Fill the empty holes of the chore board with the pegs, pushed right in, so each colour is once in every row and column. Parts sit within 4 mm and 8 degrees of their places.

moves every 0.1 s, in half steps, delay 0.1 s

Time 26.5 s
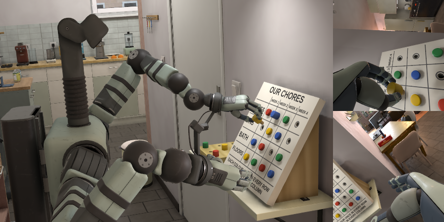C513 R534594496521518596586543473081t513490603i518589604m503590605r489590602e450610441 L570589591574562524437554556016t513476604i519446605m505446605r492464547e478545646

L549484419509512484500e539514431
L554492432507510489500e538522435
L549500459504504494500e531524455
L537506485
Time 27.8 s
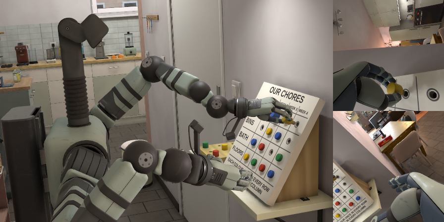C513 R534594496521518596586543473081t513490603i518589604m503590605r489590602e450610441 L587587571584550522450556566016t512476604i519446605m505446605r492464547e489550628

hold
hold
L506502504t501479492i499511497m500511495
L513506506498502501500t501477491i499511496m500512494
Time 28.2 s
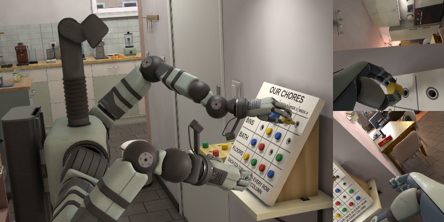C513 R534594496521518596586543473081t513490603i518589604m503590605r489590602e450610441 L587587572584550521450556566016t512476604i519446605m505446605r492464547e489550629

L515508507t502475491i499513496m500513494
L513508508497502499500
L513510508
L516512509500500500500
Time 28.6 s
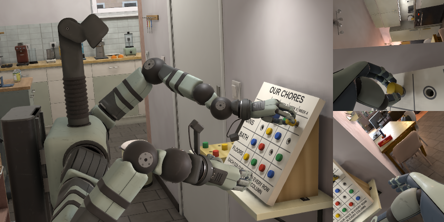C513 R533594496521518596586543473081t513490603i518589604m503590605r489590602e450610441 L590589572584550520451557566015t511475604i521448605m505447605r492464547e490552629

L520514510
L523516511
Lt504475490i497511496
hold
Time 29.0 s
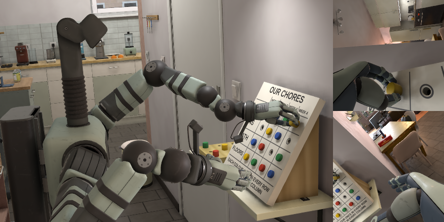C513 R533593496521518596586543473081t513490603i518589604m503590605r489590602e450610441 L593590573584550519451557566015t511475604i521448605m505447605r492464547e492554628

hold
L504504505t504481493i498508497m500510496
L499500503t501493498i500503499m500504499
L496498501t500501500i501500500m500501500
L490496501m500499500
